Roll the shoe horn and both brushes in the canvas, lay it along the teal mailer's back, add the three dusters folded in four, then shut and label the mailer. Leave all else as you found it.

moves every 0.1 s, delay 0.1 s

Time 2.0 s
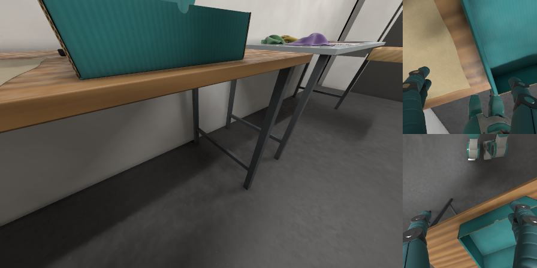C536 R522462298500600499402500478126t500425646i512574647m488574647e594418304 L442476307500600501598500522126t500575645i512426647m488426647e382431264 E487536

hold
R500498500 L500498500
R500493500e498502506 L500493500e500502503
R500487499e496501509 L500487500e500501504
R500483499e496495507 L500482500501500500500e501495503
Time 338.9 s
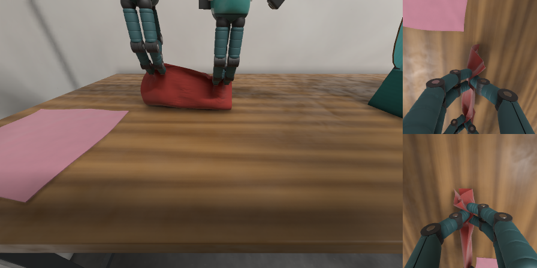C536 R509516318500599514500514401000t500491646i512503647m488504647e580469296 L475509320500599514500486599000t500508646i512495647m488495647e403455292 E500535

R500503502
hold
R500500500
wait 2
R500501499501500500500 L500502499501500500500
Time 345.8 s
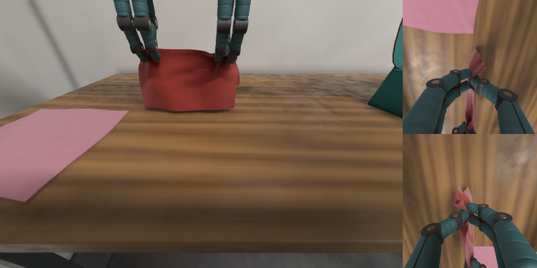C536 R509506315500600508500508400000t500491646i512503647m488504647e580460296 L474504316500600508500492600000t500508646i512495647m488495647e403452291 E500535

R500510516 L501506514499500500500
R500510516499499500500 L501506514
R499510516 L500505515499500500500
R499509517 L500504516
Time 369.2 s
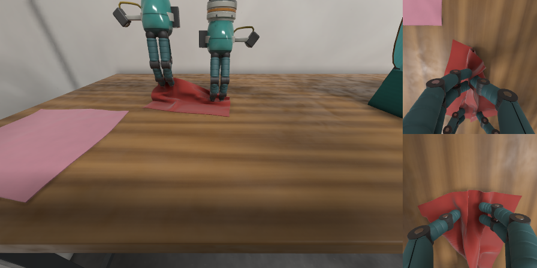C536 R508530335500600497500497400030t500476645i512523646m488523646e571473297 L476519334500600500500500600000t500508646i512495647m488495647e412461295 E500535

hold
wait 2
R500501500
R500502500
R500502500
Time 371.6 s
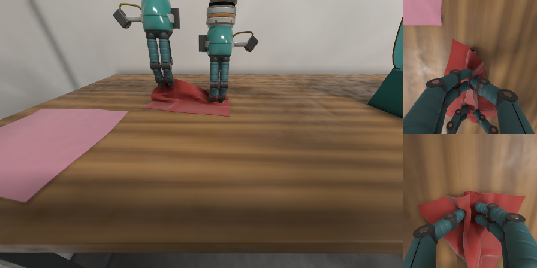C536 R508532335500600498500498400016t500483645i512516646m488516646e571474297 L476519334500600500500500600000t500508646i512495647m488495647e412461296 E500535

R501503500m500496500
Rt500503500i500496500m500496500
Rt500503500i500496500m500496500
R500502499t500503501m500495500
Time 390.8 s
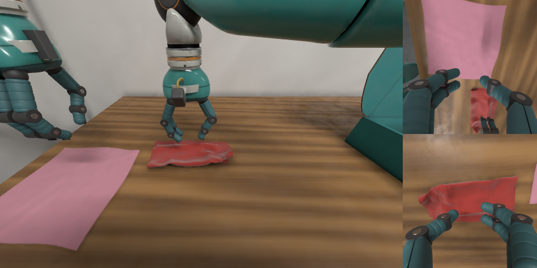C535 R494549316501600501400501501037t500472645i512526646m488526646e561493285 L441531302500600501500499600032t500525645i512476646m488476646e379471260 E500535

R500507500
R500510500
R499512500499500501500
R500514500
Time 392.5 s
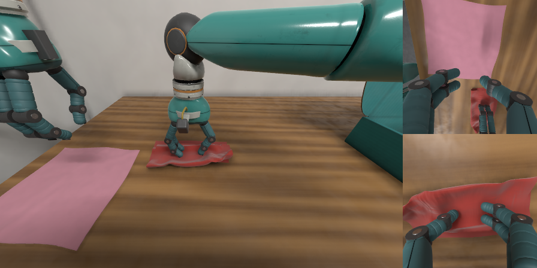C535 R494562316498600500400498502037t500472645i512526646m488526646e561499283 L441531302500600501500499600032t500525645i512476646m488476646e379471260 E500535

R500502500
hold
R500502500
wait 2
Rt500504500i500495500m500496500
hold
Rt500504500m500496500
R500501500t500504500i500495500m500496500
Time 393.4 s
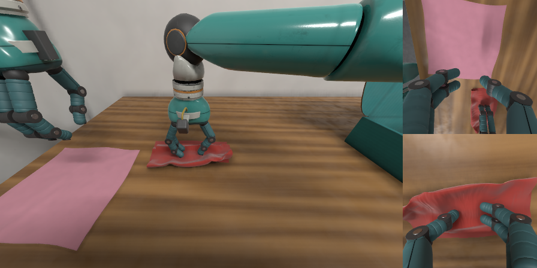C535 R494562316498600500400498502031t500475645i512523646m488523646e561499283 L441531302500600501500499600032t500525645i512476646m488476646e379471260 E500535

Rt500504500i500495500m500496500
Rt500504500m500496500
Rt500504500i500495500m500496500
Rt500504500i500495500m500496500
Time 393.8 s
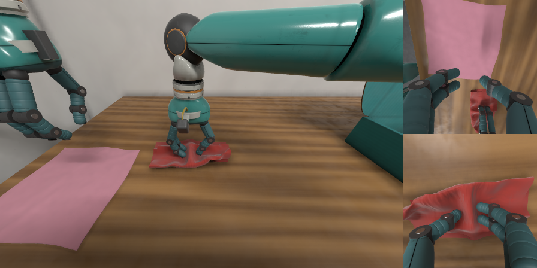C535 R494562316498600500400498502023t500479645i512518646m488519646e561499283 L441531302500600501500499600032t500525645i512476646m488476646e379471260 E500535

R500502500t500504500i500495500m500496500
Rt500504500i500495500m500496500
Rt500504500i500495500m500496500
Ri500495500m500496500
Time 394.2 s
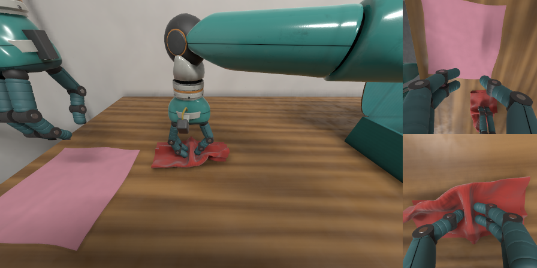C535 R494562316498600500400498502015t500482645i512514647m488515646e561500283 L441531302500600501500499600032t500525645i512476646m488476646e379471260 E500535

Rt500504500i500495500m500496500
Ri500495500m500496500
Rt500503500i500495500m500496500
R500501500t500503500i500495500m500496500
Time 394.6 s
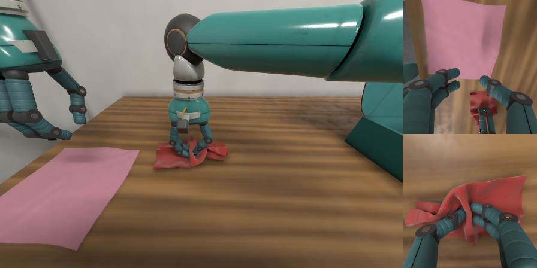C535 R494562316498600500400498502005t500487645i512508647m488510646e561500283 L441531302500600501500499600032t500525645i512476646m488476646e379471260 E500535

Rt500503500i500495500m500496500
R500502500t500504500i500495500m500496500
Ri500494500m500495500
Rt500501500m500495500
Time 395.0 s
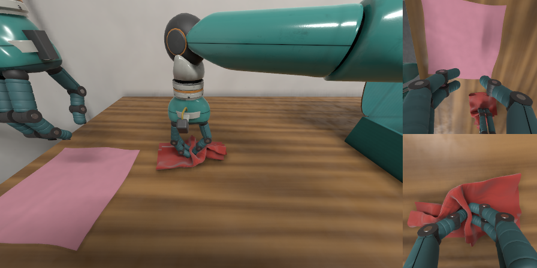C535 R494562316498600500400498502001t500488646i512504647m488507647e561499283 L441531302500600501500499600032t500525645i512476646m488476646e379471260 E500535

R500502500i500498499m500494500
Rt500504499i500496498m500498499
R501502500t500514494i500489494m500491495
Rt500522489i500482491m500485491
Rt500526486i500479489m500482490
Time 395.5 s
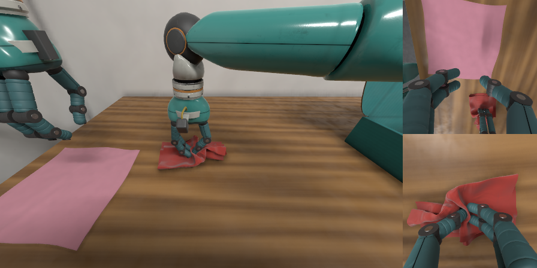C535 R494562316498600500400498502000t500488646i512503647m488504647e561499283 L441531302500600501500499600032t500525645i512476646m488476646e379471260 E500535

hold
hold
hold
hold
R501502500
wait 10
R500499500
R500495500
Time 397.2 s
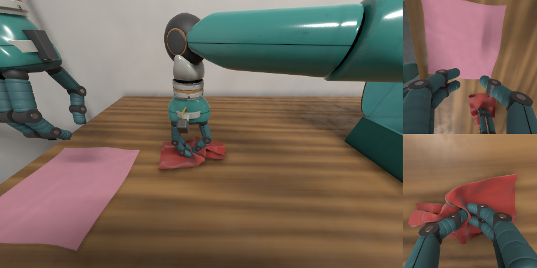C535 R494562316498600500400498502000t500489645i512503647m488503646e561499283 L441531302500600501500499600032t500525645i512476646m488476646e379471260 E500535

R500488500
R501483500500499500500
R501480500
R500478500
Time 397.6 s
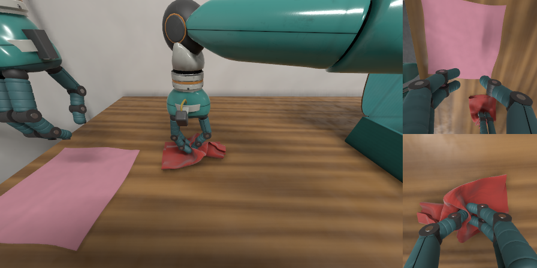C535 R494556316498600500400498501000t500489645i512502647m488503646e562496284 L441531302500600501500499600032t500525645i512476646m488476646e379470260 E500535

R500476500
R501477499500499499500
R501478498
R501477497
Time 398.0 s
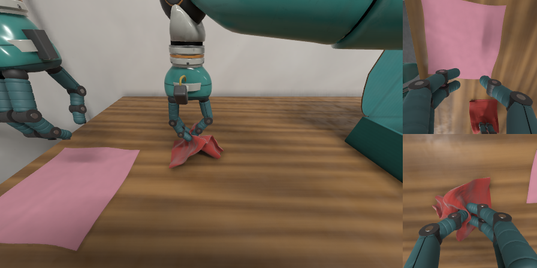C535 R494545316499600500400499500000t500489645i512502647m488503646e562492285 L441531302500600501500499600032t500525645i512476646m488476646e379470260 E500535

R502477496
R502477496500499499500
R502480496
R502483496
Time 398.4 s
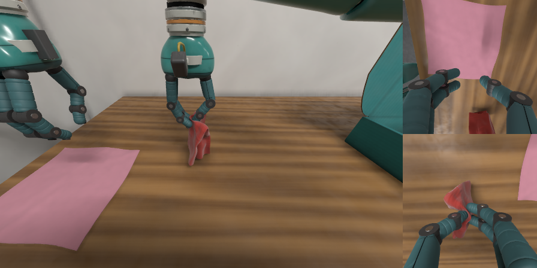C535 R495535315499600500400499500000t500489645i512502647m488503646e563487287 L441531302500600501500499600032t500525645i512476646m488476646e379471260 E500535

R502486497e503489503
R501491498e503488503
R501496499
hold
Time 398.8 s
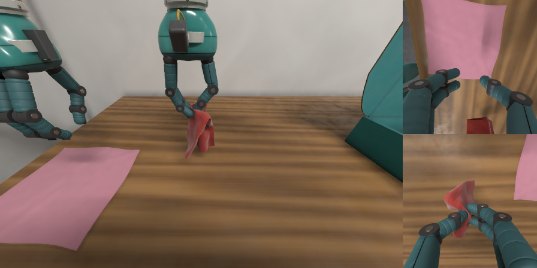C535 R494528310500600500400500499000t500489645i512502647m488503646e563482285 L439529298500600501499499600032t500525645i512476646m488476646e378469256 E500535

hold
hold
hold
hold
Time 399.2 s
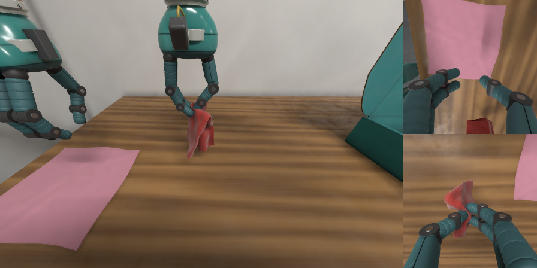C535 R494528310500600500400500499000t500489645i512502647m488503646e563481285 L439529298500600501499499600032t500525645i512476646m488476646e378469256 E500535

hold
hold
hold
hold
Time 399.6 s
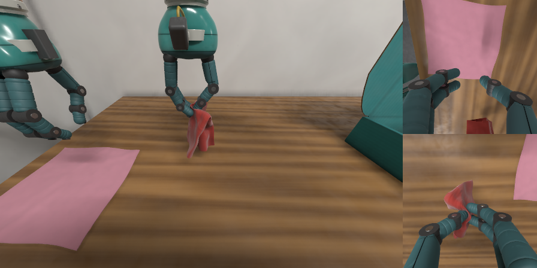C535 R494528310500600500400500499000t500489645i512502647m488503646e563481285 L439529298500600501499499600032t500525645i512476646m488476646e378469256 E500535

hold
hold
hold
R501499500
R505498499
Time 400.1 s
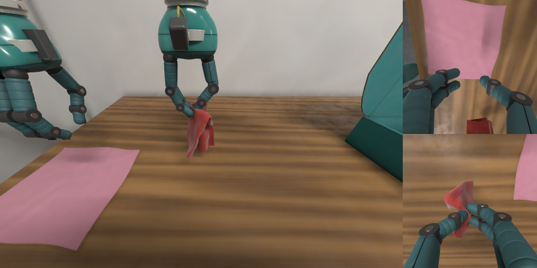C535 R494528310500600500400500499000t500489645i512502647m488503646e563481285 L439529298500600501499499600032t500525645i512476646m488476646e378469256 E500535

R511496497e512491501
R518493495e520486501
R524490494e525489498
R529489492e529494496
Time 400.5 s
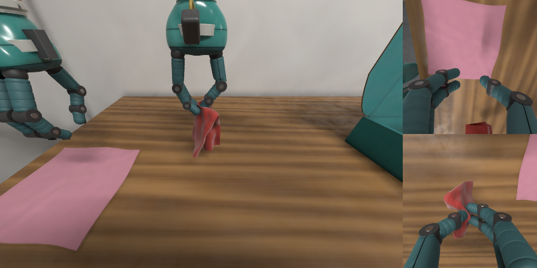C535 R500526308500600500400500499000t500489645i512502647m488503646e571477285 L439529298500600501499499600032t500525645i512476646m488476646e378469255 E500535

R533488492e533488494
R535489491e535483493
R536488491e535485490
R535491491
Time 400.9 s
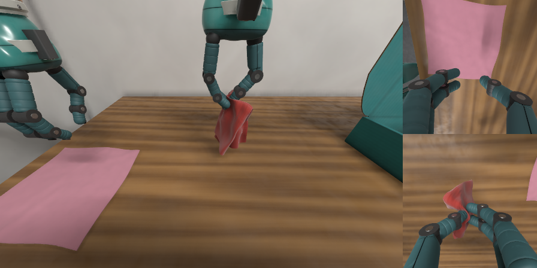C535 R516522308500600500400500500000t500489645i512502647m488503646e588474284 L441531302500600501500499600032t500525645i512476646m488476646e379471260 E500535

R535491491500500499500
R536493491
R536493491
R536493490
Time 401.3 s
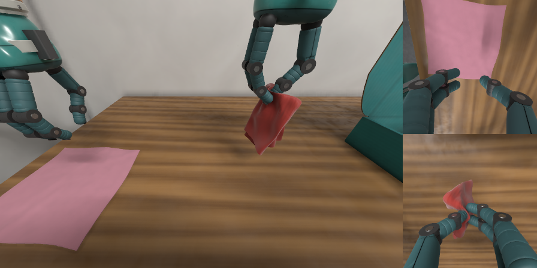C535 R532519304500600500400500500000t500489645i512502647m488503646e602472277 L441531302500600501500499600032t500525645i512476646m488476646e379471260 E500535

R536493490
R536494490
R536494490
R536495490
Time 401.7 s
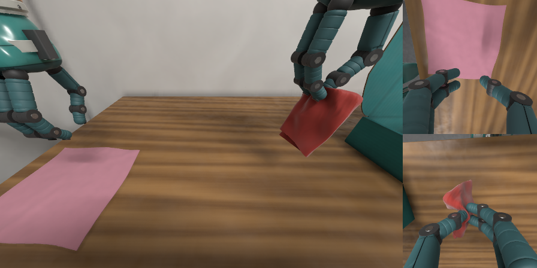C535 R548516299500600500400500500000t500489645i512502647m488503646e616469267 L441531302500600501500499600032t500525645i512476646m488476646e379471260 E500535

R536495491
R536496491
R536497491
R537498492
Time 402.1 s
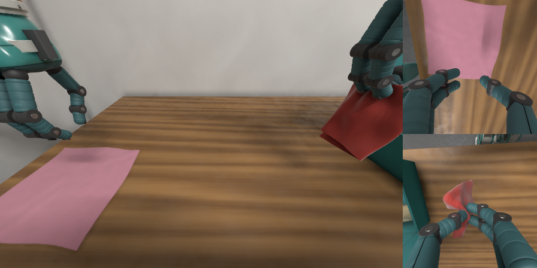C535 R564514295500600500400500500000t500489645i512502647m488503646e627464253 L441531302500600501500499600032t500525645i512476646m488476646e379471260 E500535

R537499493
R537500493
R537500494500500501500
R538500495500500502500
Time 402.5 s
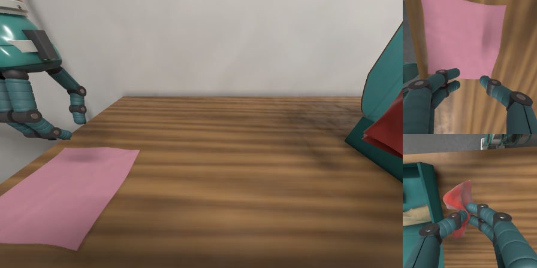C535 R581513291500600500400500500000t500489645i512502647m488503646e635459238 L441531302500600501500499600032t500525645i512476646m488476646e379471260 E500535

R538501495500500502500
R538501495
R538502496500500501500
R537502496500500502500
